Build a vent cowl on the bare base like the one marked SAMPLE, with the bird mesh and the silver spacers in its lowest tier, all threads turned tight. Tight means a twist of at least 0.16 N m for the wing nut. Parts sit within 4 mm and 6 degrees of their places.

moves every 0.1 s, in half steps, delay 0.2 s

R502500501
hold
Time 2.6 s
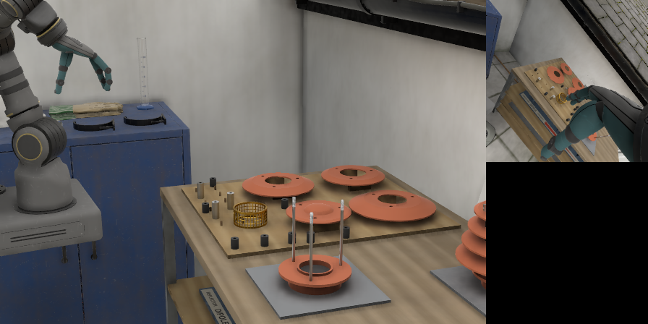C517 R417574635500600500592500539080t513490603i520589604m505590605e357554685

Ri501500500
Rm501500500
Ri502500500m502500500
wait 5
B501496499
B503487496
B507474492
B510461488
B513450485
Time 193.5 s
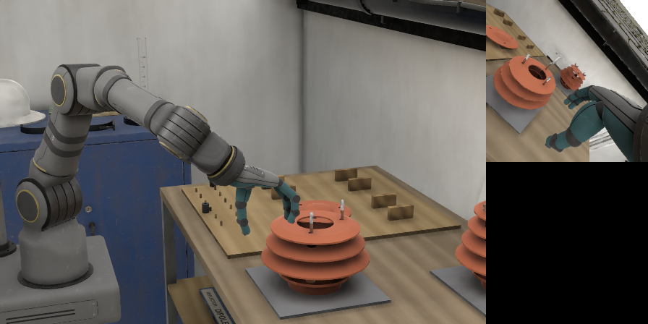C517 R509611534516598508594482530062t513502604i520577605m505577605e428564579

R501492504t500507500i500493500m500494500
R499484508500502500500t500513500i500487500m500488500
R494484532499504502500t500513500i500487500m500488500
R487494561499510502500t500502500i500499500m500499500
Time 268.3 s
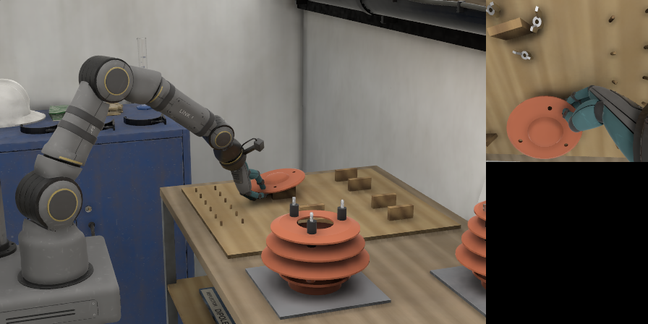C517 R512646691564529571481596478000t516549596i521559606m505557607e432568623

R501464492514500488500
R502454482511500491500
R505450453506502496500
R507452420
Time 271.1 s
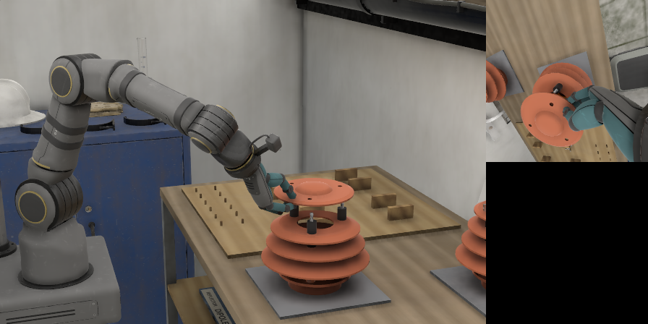C517 R522609565575517564488599488000t517551594i521560606m505560607e426562588

hold
hold
hold
hold
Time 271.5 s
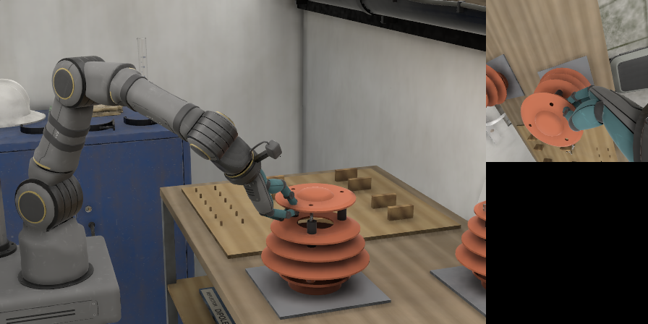C517 R522610563575516564489599488000t517551594i521560606m505560607e428562586

hold
hold
hold
R501500503
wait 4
R502502501499500502500
R502506501497498503500
R503510503496498507500
R503512503
R503512503
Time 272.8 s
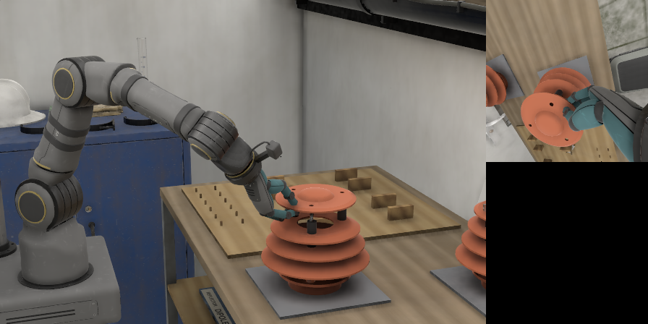C517 R522610563575517564488599488000t517551594i521560606m505560607e428562586

R501510503
hold
R498504499
hold
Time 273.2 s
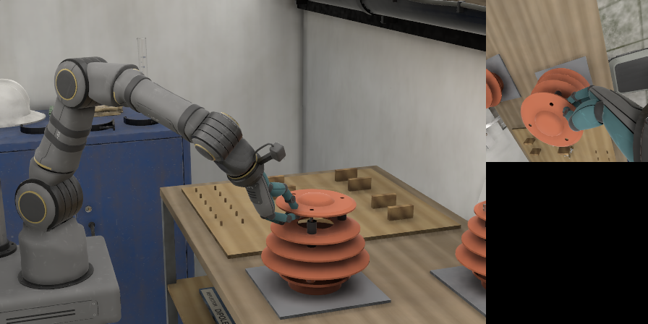C517 R523612564574520564486598486000t517551594i521560606m505560607e429563586

R499502497
R499502496
R503502497
R504502499
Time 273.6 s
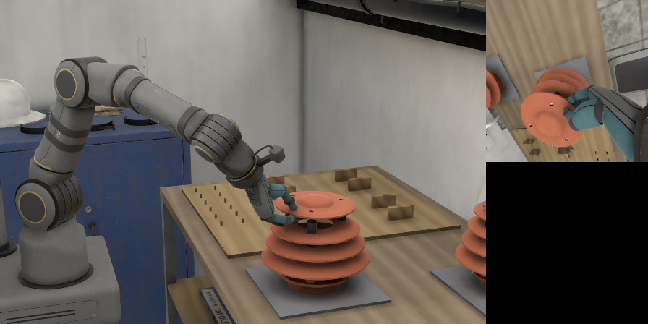C517 R522613564574520564486598486000t517551594i521560606m505560607e429563586

R504502501
R501502503
R499504502
R499504502
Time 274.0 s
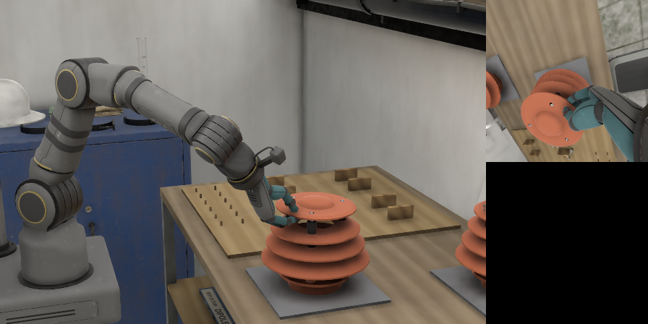C517 R523613563574520564486598486000t517551594i521560606m505560607e429563586

R500504500
R500502500
hold
hold
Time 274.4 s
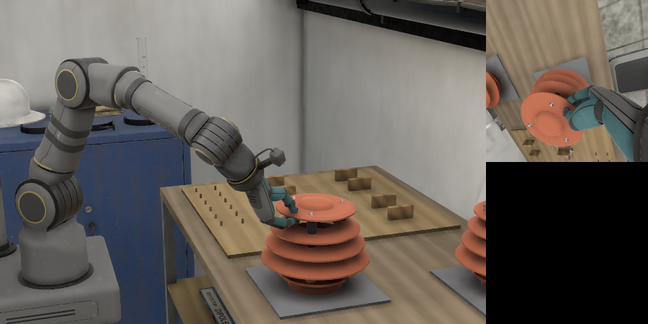C517 R523614563574520564486598486000t517551594i521560606m505560607e429563586

hold
R500502500
R500506500501500498500
R498512499499500496500
R498514499500502494500
R498512499
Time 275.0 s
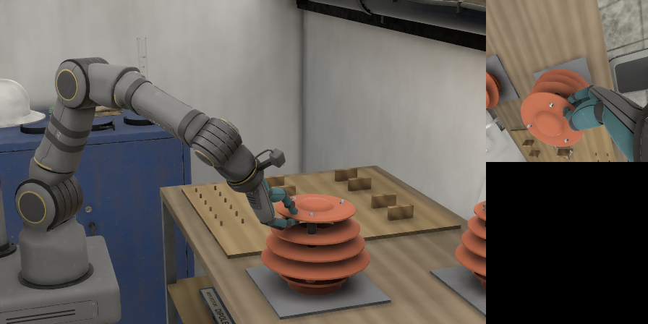C517 R523615563574520564486598486000t517551594i521560606m505560607e429563586

hold
hold
hold
hold
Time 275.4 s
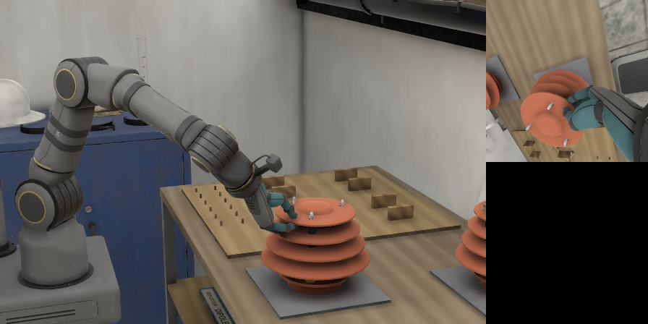C517 R522617563575518563488598486000t517551594i521560606m505560607e429563586

Rt498489506i500499500m500499500
Rt498484506i500499500m500499500
Rt498484505i500499500m500499500
Rt499486503i500501500m500501500
Rt498485502m500501500
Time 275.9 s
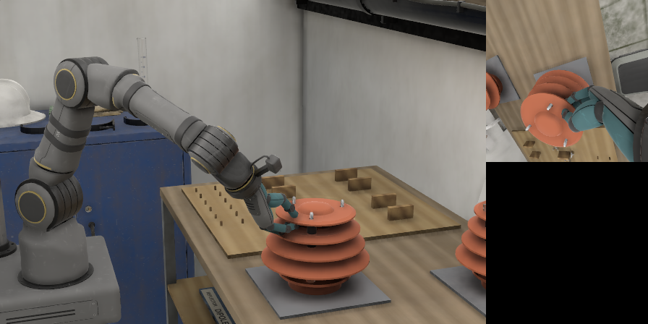C517 R522617563575518563488598486002t516545598i521560606m505559607e429563586

Rt498491502
Rm500499500
Rt499499500i500499500m500499500
hold
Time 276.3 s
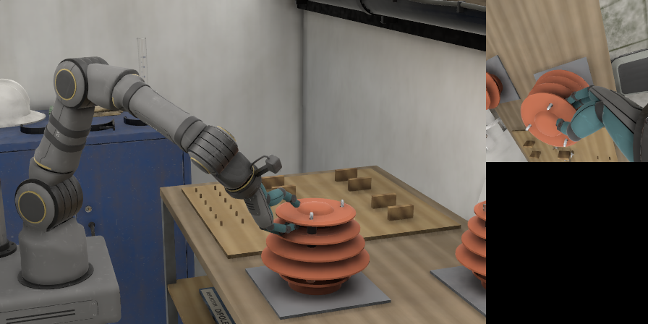C517 R522617563575518563488598486020t513528601i521561606m505560608e429563586

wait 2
R496504494
R487508487
R473508472
R462502462
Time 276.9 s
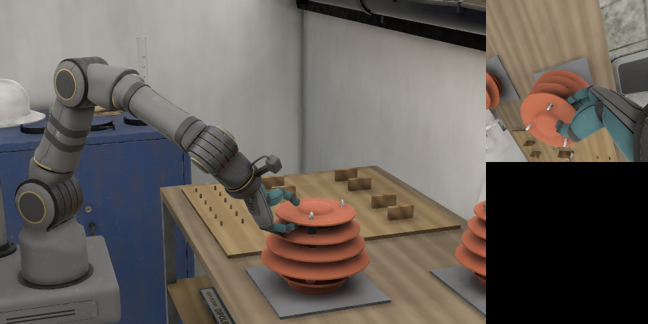C517 R522617563575518563488598486021t513527601i521561606m505560608e428563586

R460484462t500498501
R466466468t499496502
R478456478
R487458487t499496502
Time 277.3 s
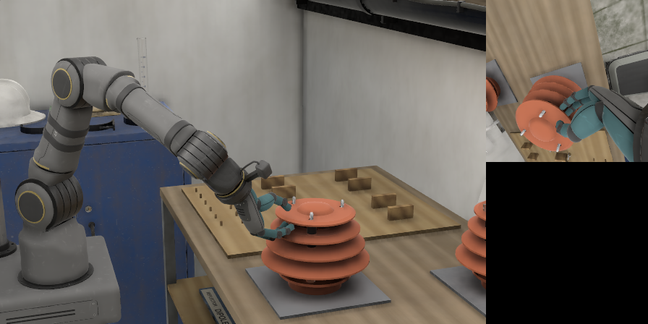C517 R517617558575518563488598486021t513527601i521560606m505560608e427562585

R494472494t499496501
hold
hold
hold
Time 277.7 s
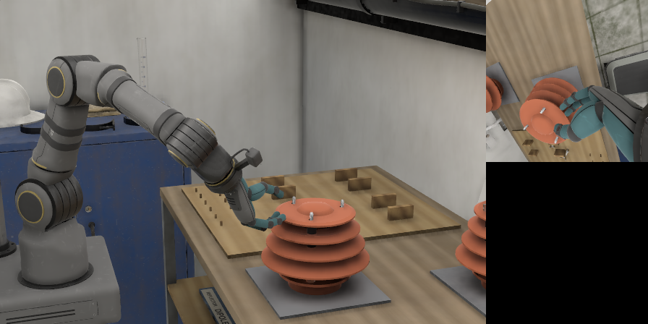C517 R514611556575518563488598486026t512522604i521560606m505560608e425562586

hold
Rt500499501
B503493500
Rt500499500 B509480500
B515465500
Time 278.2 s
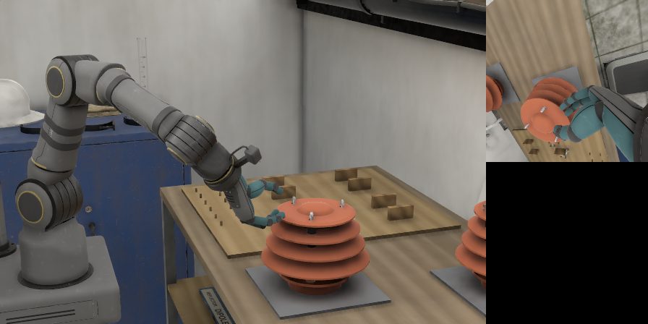C517 R514611556575518563488598486028t511520604i521560606m505560608e425562586

B520453500
B523446500
B525443500
R503500499 B524445500
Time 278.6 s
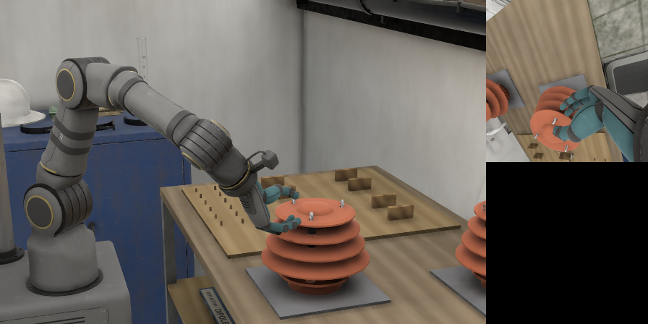C517 R522610546575518563488598486028t511519604i521560606m505560608e433562576

B522450500
B517460500
B512473500
hold
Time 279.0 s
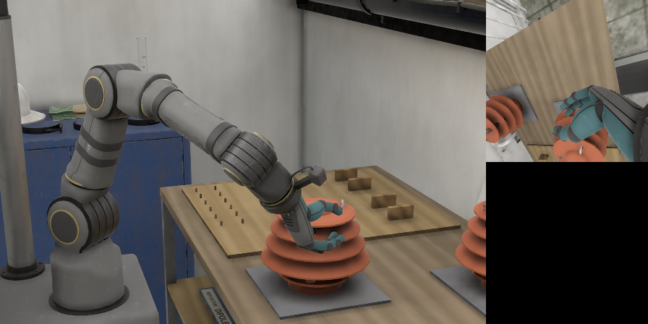C517 R538611527575518563488598486028t511519604i521560606m505560608e449562557

hold
hold
hold
hold
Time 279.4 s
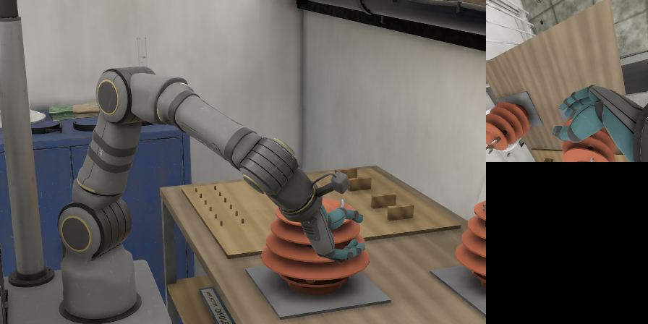C517 R543611521575518563488598486028t511519604i521560606m505560608e453562551

hold
hold
R501488503t502497500i499502499m500503498
R500480506499496496500
R499478516497490489500i499502499
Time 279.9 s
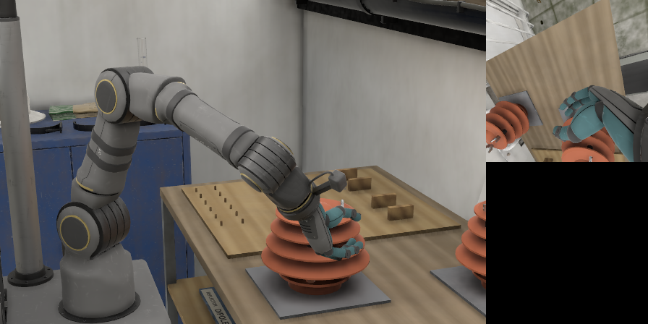C517 R542611521575518563488598486028t511519604i521560606m505560608e453562551

R499486529496482480500
R498496539497474472500
R499500548497468465500
R497502554496464461500
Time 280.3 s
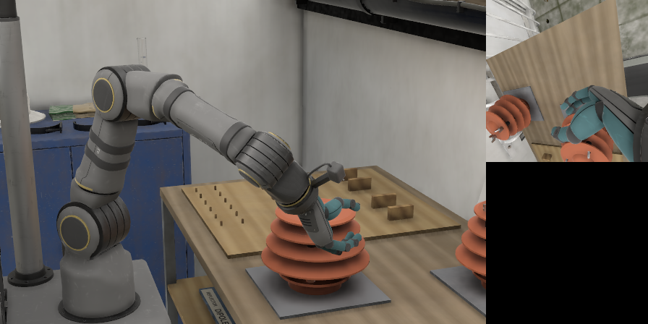C517 R542608524573514567495599484034t513516604i520562605m505563606e452561552

R497502556495464458500
R497504556495464458500
R499504556495464458500
R499504556495462458500
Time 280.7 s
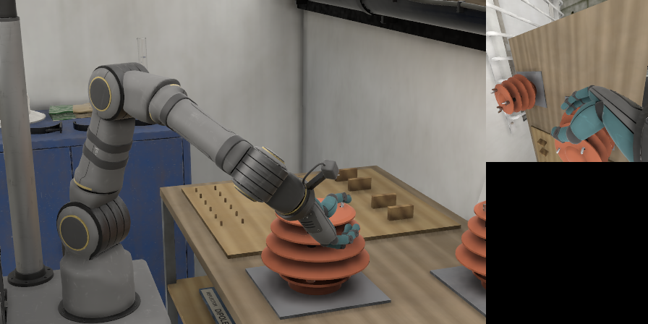C517 R541607533561502580519597483034t513516604i520562605m505563606e451560553

R499502556495462458500
R498502558495462458500
R498500558494464460500
R500500559494464460500
